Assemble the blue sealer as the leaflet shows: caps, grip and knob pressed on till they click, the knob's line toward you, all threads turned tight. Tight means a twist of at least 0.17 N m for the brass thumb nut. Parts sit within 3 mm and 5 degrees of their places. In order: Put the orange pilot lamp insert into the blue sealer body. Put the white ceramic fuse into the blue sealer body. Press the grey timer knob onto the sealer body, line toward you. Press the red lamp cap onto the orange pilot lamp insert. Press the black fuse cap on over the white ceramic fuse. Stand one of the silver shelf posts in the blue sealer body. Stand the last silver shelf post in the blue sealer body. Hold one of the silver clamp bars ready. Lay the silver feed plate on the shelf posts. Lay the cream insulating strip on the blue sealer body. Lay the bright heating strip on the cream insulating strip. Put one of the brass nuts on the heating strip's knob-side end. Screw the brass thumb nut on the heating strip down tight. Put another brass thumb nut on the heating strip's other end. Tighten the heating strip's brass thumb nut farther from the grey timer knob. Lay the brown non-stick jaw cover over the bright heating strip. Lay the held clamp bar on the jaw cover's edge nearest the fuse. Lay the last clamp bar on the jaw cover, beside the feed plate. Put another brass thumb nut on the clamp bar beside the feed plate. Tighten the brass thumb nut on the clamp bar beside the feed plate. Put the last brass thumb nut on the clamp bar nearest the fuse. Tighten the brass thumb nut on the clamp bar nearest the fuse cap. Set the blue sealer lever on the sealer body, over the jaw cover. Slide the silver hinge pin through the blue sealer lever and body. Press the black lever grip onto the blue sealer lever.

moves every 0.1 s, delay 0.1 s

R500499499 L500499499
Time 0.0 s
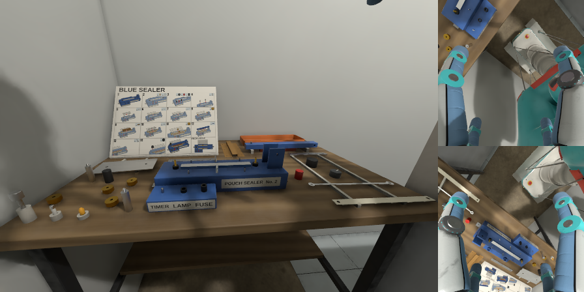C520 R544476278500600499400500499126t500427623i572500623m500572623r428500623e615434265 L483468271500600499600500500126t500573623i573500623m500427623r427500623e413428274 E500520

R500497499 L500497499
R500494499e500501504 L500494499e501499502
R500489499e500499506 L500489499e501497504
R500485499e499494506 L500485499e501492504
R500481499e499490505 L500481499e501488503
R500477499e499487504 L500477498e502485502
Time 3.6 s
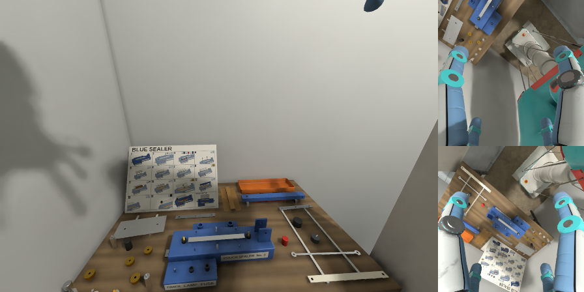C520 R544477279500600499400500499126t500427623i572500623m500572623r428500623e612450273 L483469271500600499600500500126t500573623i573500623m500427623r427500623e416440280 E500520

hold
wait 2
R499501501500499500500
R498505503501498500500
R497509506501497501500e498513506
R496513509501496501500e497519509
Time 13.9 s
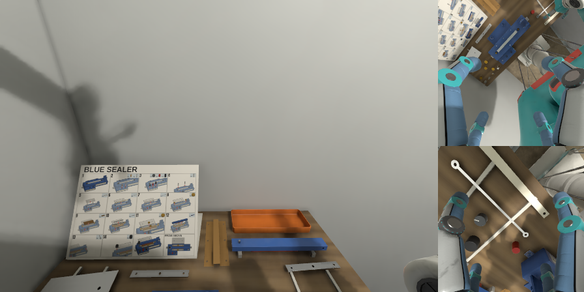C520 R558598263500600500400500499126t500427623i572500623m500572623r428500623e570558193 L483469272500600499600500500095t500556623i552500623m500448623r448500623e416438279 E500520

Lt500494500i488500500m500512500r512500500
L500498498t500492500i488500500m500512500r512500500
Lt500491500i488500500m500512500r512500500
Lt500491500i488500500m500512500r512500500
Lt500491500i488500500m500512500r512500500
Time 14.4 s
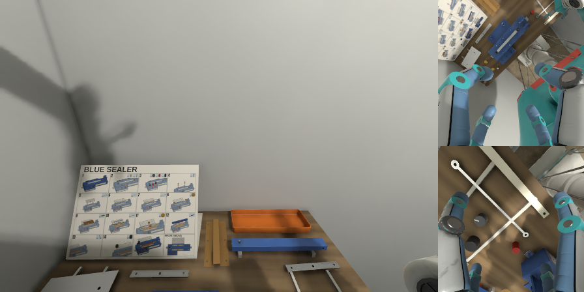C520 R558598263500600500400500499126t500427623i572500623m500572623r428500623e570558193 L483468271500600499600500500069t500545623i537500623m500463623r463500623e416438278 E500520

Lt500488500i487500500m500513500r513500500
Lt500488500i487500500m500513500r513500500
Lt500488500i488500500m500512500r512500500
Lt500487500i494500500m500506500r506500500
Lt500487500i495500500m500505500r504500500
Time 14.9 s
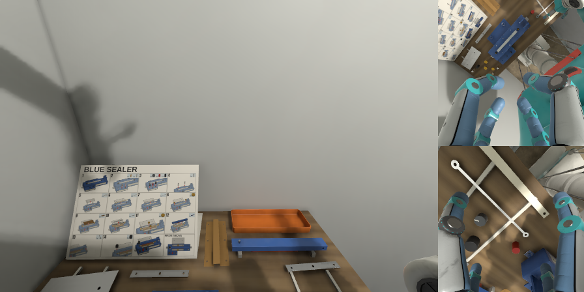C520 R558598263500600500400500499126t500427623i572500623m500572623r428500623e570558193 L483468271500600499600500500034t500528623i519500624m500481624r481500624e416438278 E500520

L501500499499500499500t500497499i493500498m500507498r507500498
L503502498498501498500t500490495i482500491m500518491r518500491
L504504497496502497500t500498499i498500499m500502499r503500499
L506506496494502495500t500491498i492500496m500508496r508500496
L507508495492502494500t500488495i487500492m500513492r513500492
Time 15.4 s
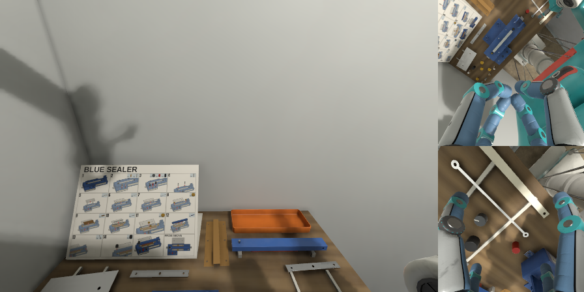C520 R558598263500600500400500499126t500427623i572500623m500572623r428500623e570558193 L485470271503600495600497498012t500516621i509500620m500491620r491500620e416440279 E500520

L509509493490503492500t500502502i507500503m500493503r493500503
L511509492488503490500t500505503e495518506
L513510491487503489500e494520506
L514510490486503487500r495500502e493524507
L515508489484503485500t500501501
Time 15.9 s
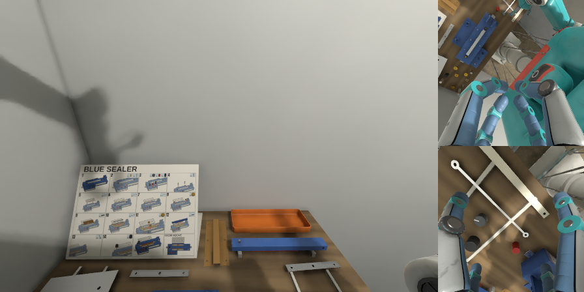C520 R558598263500600500400500499126t500427623i572500623m500572623r428500623e570558193 L491475266519595474598479495017t500515623i515500623m500485623r486500623e414448283 E500520

L516506489482502483500
L516504489481501482500e491537506
L516501490480499480500e489536503
L516498492480497479500e488539501
Re500500500 L516495495479496477500e490544500
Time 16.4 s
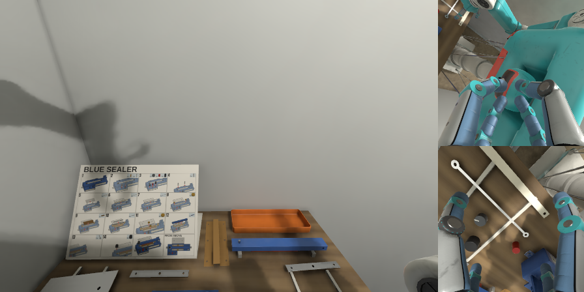C520 R558597263500600500400500499126t500427623i572500623m500572623r428500623e570558193 L501476260550565443583445510019t500516623i516500623m500484623r484500623e408470286 E500520

L515491500478494476500e489547497
L513488505477491476500e490547494
L510488511476488476500e489551490
L506488519475486476500e489552486
L502489526475483477500e488551481
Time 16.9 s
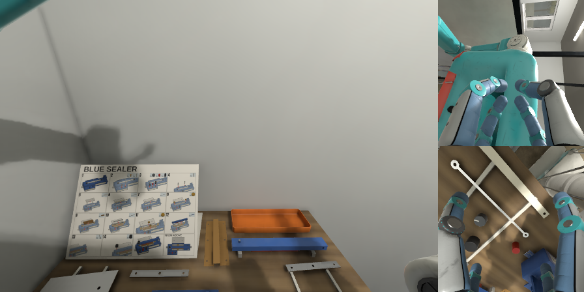C520 R558598263500600500400500499126t500427623i572500623m500572623r428500623e570558193 L508470265579509439547428550019t500516623i516500623m500484623r484500623e403496282 E500520

L498493533475480478500e489551477
L493499540475478480500e489550473
L487510545475476482500e488549468
L482522546476474485500e486546462
L478537544478473490500e485543457
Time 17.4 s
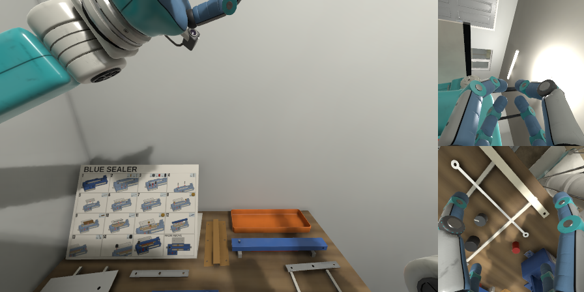C520 R558598263500600500400500499126t500427623i572500623m500572623r428500623e570558193 L505470285590462477500448586019t500516623i516500623m500484623r484500623e398517271 E500520

L475550540479473495500e485539454
L474561534479473500500e485535451
L472570527479473504500e486530448
L470578519479474508500e487525445
L470585508478477511500
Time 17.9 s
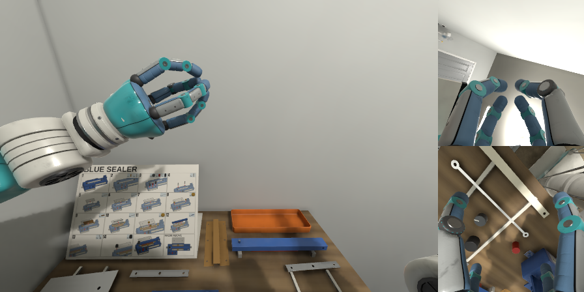C520 R558598263500600500400500499126t500427623i572500623m500572623r428500623e570558193 L489507307583466544449486585019t500516623i516500623m500484623r484500623e389539240 E500520

L470589496477480514500
L499498500500500500500
hold
hold
L500498499
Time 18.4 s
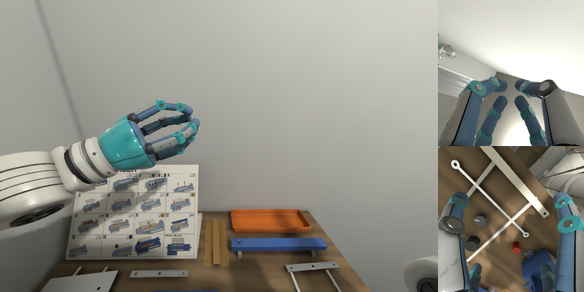C520 R558598263500600500400500499126t500427623i572500623m500572623r428500623e570558193 L487512307582470549446489583019t500516623i516500623m500484623r484500623e388540236 E500520

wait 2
L498500501499499500500
L495502506496496499500
L490507512491493498500
L484512517487490497500
L477519522482486496500
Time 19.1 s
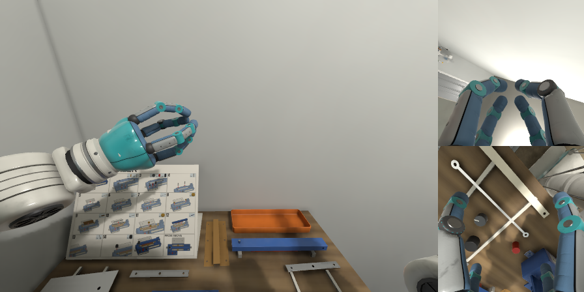C520 R558598263500600500400500499126t500427623i572500623m500572623r428500623e570558193 L484514311578474557440497580019t500516623i516500623m500484623r484500623e389542234 E500520

L470527524477483495500
L463536523473480493500
L456545520470478492500
L450555513466476492500e514515469
L446562503463475491500e516514466
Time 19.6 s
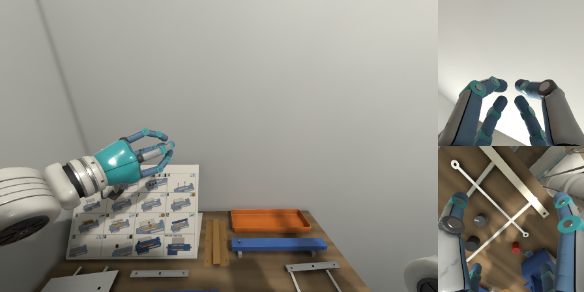C520 R558598263500600500400500499126t500427623i572500623m500572623r428500623e570558193 L467531323554497584421533552019t500516623i516500623m500484623r484500623e393548224 E500520

L442567491462473491500e519514464
L440569478463471491500e520512463
L440569464462470491500e522510462
L444567451462470491500e524508463
L450564439463471492500e524506464
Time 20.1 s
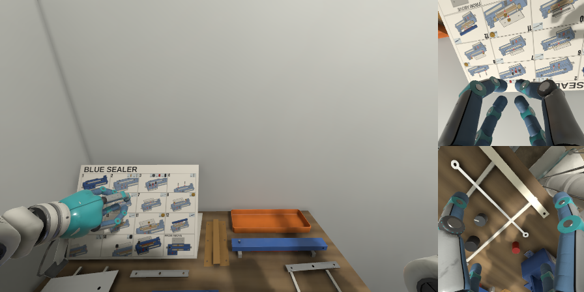C520 R558598263500600500400500499126t500427623i572500623m500572623r428500623e570558193 L435569316514553584422558477019t500516623i516500623m500484623r484500623e402554205 E500520

L457557430464472492500e523503465
L465548424465474492500e522500468
L473539424468476492500e521499471
L481530428471479493500e519498475
L487521434475482494500e516497479
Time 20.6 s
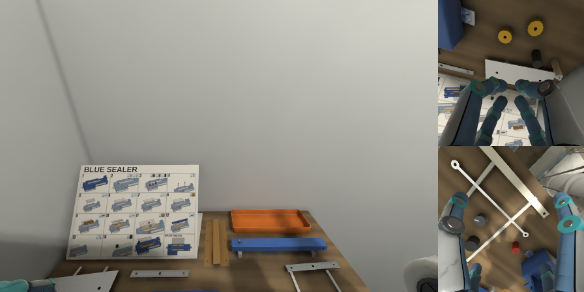C520 R558598263500600500400500499126t500427623i572500623m500572623r428500623e570558193 L412601274496595531462528412019t500516623i516500623m500484623r484500623e416555184 E500520

L492513445480485495500e513497483
L495508457484488497500e510498488
L497504471489492498500e507498493
L499502485494496499500
L500500495
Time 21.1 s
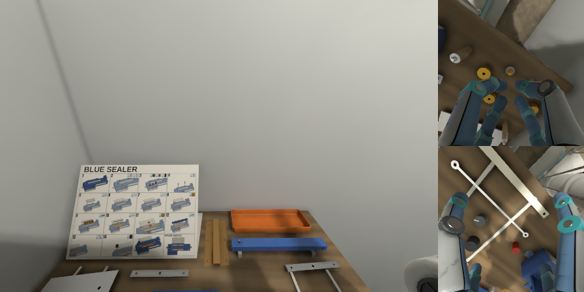C520 R558598263500600500400500499126t500427623i572500623m500572623r428500623e570558193 L409607251499600502483502401019t500516623i516500623m500484623r484500623e420554178 E500520

L500499499499500500500
hold
hold
hold
hold
L500499501
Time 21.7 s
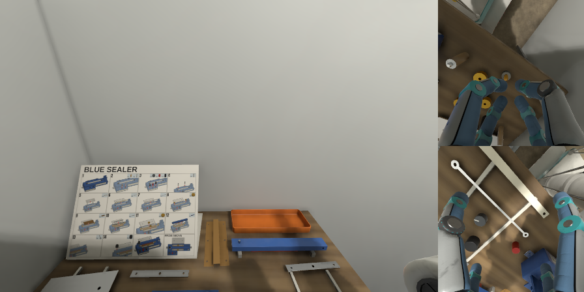C520 R558598263500600500400500499126t500427623i572500623m500572623r428500623e570558193 L409608249500600500485500401019t500516623i516500623m500484623r484500623e421554178 E500520

hold
L500499501
hold
hold
hold
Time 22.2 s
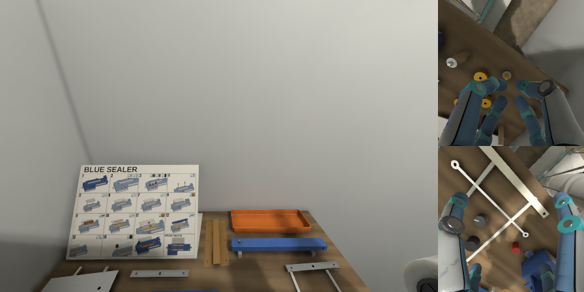C520 R558598263500600500400500499126t500427623i572500623m500572623r428500623e570558193 L409608250500600500484500401019t500516623i516500623m500484623r484500623e421554178 E500520

E500512
E500539
E500573
E500600
E500610
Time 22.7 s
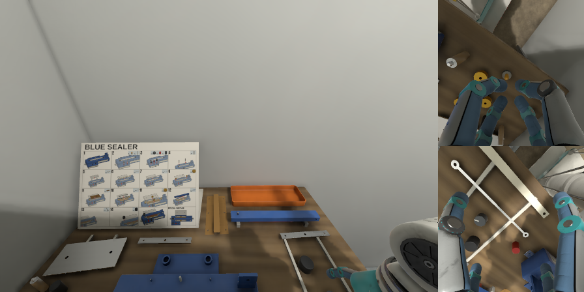C530 R558593263500600500400500499126t500427623i572500623m500572623r428500623e570553193 L409602250500600500485500401019t500516623i516500623m500484623r484500623e421548178 E500530

E500601
E500572
hold
hold
hold
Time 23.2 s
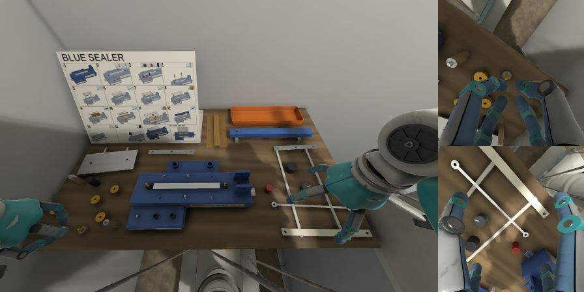C555 R558581268500600500400500499126t500427623i572500623m500572623r428500623e570541198 L409591255500600500485500401019t500516623i516500623m500484623r484500623e421537183 E500555

hold
hold
hold
L500500500
L500507499
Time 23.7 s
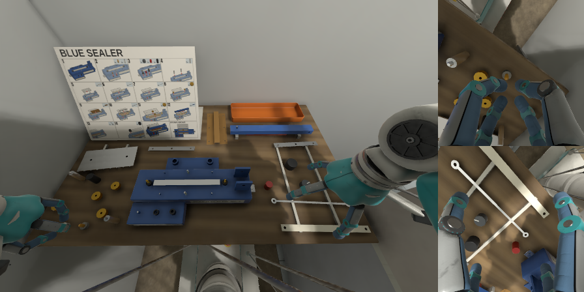C555 R558581268500600500400500499126t500427623i572500623m500572623r428500623e570541198 L409591255500600500485500401019t500516623i516500623m500484623r484500623e421537183 E500555

L500514499
L501516499
L501514500
L500508500
hold
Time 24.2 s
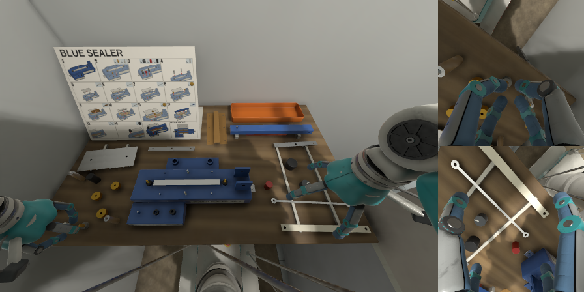C555 R558581268500600500400500499126t500427623i572500623m500572623r428500623e570541198 L409598254500600500485500401019t500516623i516500623m500484623r484500623e421537183 E500555

hold
hold
L501503504
L501508507501500499500
L501512506
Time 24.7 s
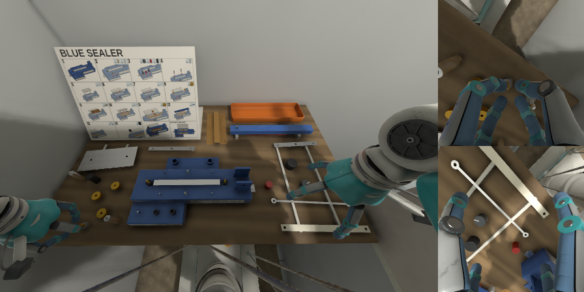C555 R558581268500600500400500499126t500427623i572500623m500572623r428500623e570541198 L409599256500600500485500401019t500516623i516500623m500484623r484500623e421537184 E500555

L501513503500501500500
L501511502
L500508501500500500500
L500504500
hold
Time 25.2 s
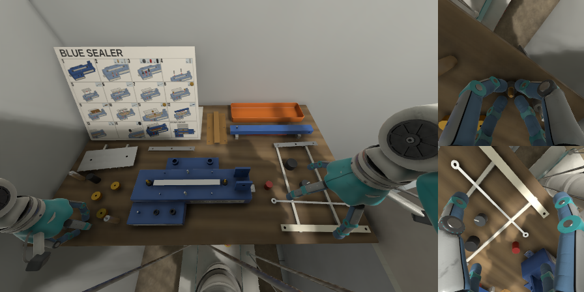C555 R558581268500600500400500499126t500427623i572500623m500572623r428500623e570541198 L409605257500600500484500401019t500516623i516500623m500484623r484500623e421538187 E500555

hold
L500499499t500495500i496500500m500504500r505500500
Lt500494500i495500500m500505500
Lt500494500i495500500m500505500r506500500
Lt500494500i495500500m500506500r506500500
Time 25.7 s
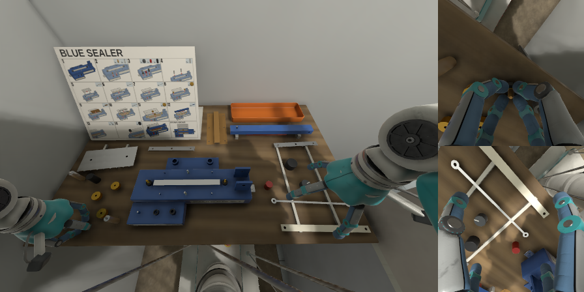C555 R558581268500600500400500499126t500427623i572500623m500572623r428500623e570541198 L409605257501600500484500401010t500511624i512500623m500488623r488500624e421538186 E500555

Lt500494500i495500500m500506500r506500500
Lt500494500i494500500m500506500r506500500
Lt500497498i497500498m500504498r504500498
Lt500494495i492500494m500509494r509500494
Lt500491494i487500492m500514491r514500491
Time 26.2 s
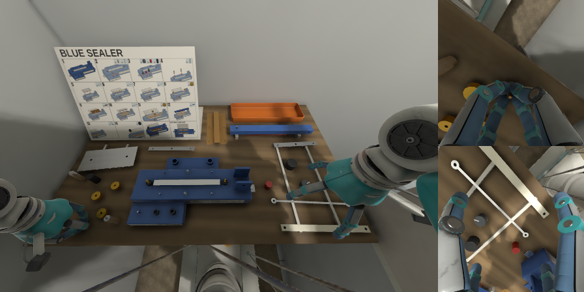C555 R558581268500600500400500499126t500427623i572500623m500572623r428500623e570541198 L409605257500600500484500401004t500508624i510500624m500490624r491500624e421538186 E500555

Li486500492
Lt500491495i487500493
hold
hold
L500490500
L501479500
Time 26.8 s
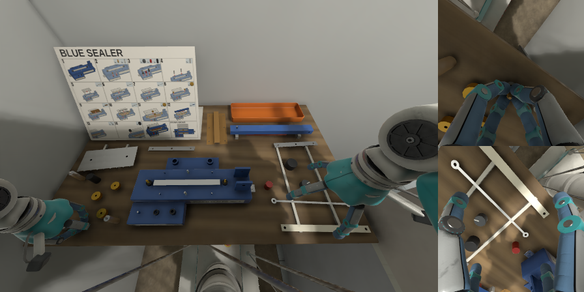C555 R558581268500600500400500499126t500427623i572500623m500572623r428500623e570541198 L409605257500600500484500401004t500507623i509500623m500490624r491500624e421538186 E500555

L503471500500501500500
L507468501500502500500
L518468504500507500500
L531471506500513500500
L545477508500517500500e509504507
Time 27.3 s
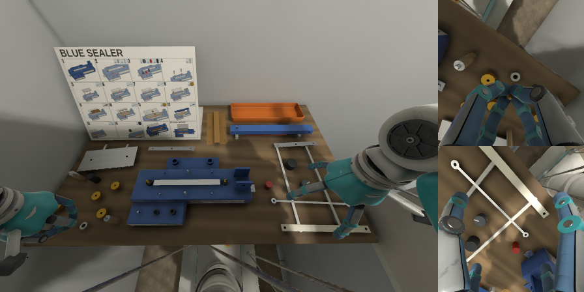C555 R558581268500600500400500499126t500427623i572500623m500572623r428500623e571541198 L415590258500600500477500403003t500507623i509500623m500491624r492500623e421538186 E500555

L555484509500520500500e513505512
L561492510500522500500
L561500510500521500500
L556509508500520500500
L549514507500518500500i489500494r512500493
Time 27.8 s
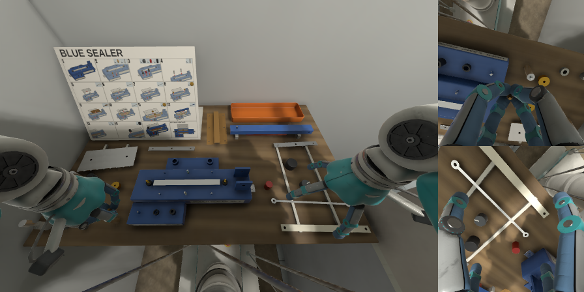C555 R558581268500600500400500499126t500427623i572500623m500572623r428500623e570541198 L442585262500600500446500416003t500507623i509500623m500491624r492500623e427540192 E500555

L535517505500512500500
L522516503500506499500
L510510501
hold
L500499500
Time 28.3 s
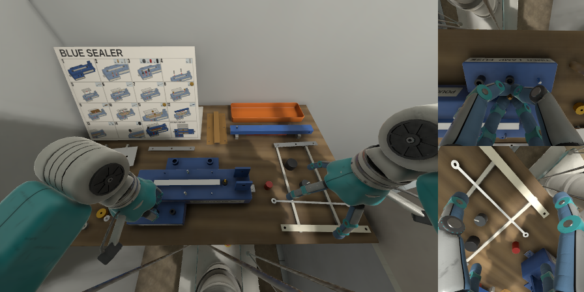C555 R558581268500600500400500499126t500427623i572500623m500572623r428500623e570541198 L459593265500600500431500428003t500507623i509500623m500491624r492500623e431541198 E500555

hold
hold
L500500499
L500502498
L500503497
L500503498
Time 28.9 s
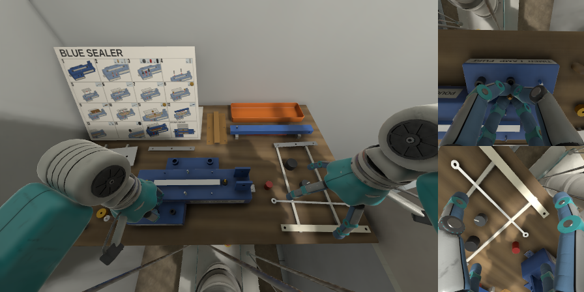C555 R558581268500600500400500499126t500427623i572500623m500572623r428500623e570541198 L459594264500600500431500428003t500507623i509500623m500491624r492500623e431541198 E500555

L500503499
L499503499
L499503500
L500504500
L501504500
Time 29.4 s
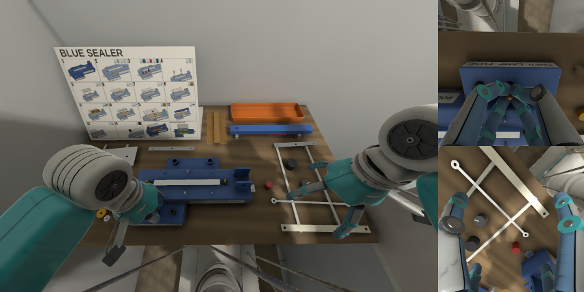C555 R558581268500600500400500499126t500427623i572500623m500572623r428500623e570541198 L458596264500600500431500428003t500507623i509500623m500491624r492500623e431541197 E500555

L500504500
L500504500
L500504500
Lt500491495r511500494
L500499500
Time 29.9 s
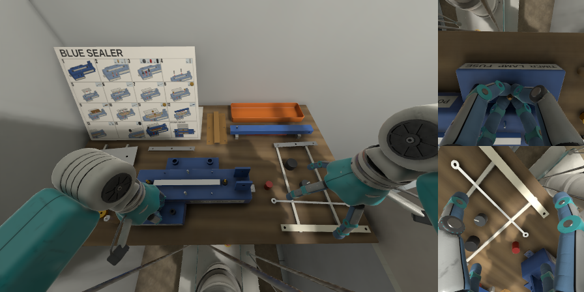C555 R558581268500600500400500499126t500427623i572500623m500572623r428500623e570541198 L459599264500600500431500427003t500507623i509500623m500491623r492500623e430541198 E500555

hold
hold
L500499499
hold
hold
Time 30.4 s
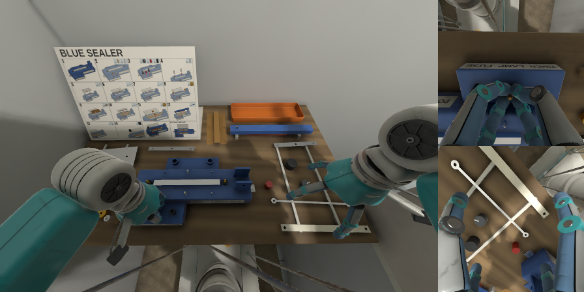C555 R558581268500600500400500499126t500427623i572500623m500572623r428500623e570541198 L459598264500600500431500427003t500507623i509500623m500491623r492500623e431541197 E500555

Lt500495497i494500497m500508496r506500497
L500498500t500499500i499500500m500501500r501500500
Lt500501500i501500500m500499500r499500500
Lt500503500i503500500m500498500r498500500
Lt500504499i504500499m500497499r496500499
Lt500506499i506500499m500494499r494500499
Lt500505500i504500500m500496500
